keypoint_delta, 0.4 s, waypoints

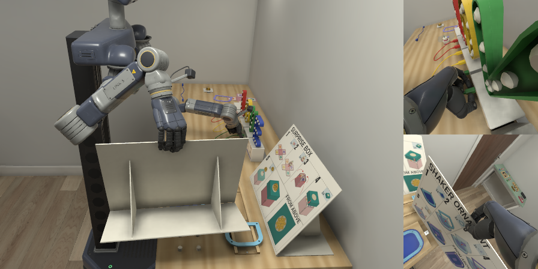R -60 446 755, -6 99 9, 51 11 -85, 0, tips 18 46 123, 20 58 125, 6 53 125, -11 48 119, -28 54 110. L 240 776 1428, 43 90 -1, 9 -5 -99, 6, tips 16 -32 105, 19 -61 108, 7 -45 62, -10 -44 55, -22 -42 51. Base. Camera 1667, 2 47 88, 100 -4 0

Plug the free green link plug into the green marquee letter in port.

R498499500501500501501500501t493529483i499474487m499489494r501495497l501499500 L498500500501500496500500505t501501501i499497500m500502509r500503506l500502505 B500500500
